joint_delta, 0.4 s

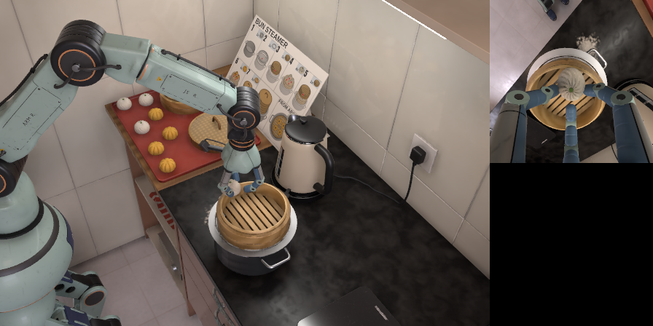R joints 28 30 84 5 62 -45, 475 -252 209, -4 4 -100, 97 25 -3, 35, tips 0 -29 146, 25 14 146, -17 9 143. Torso joints 281. Base. Camera 38 -1018 1159, 36 61 -70, 86 -51 0

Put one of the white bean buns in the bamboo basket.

R520526466500511472485t500506499i493492497m500500500 B500500500
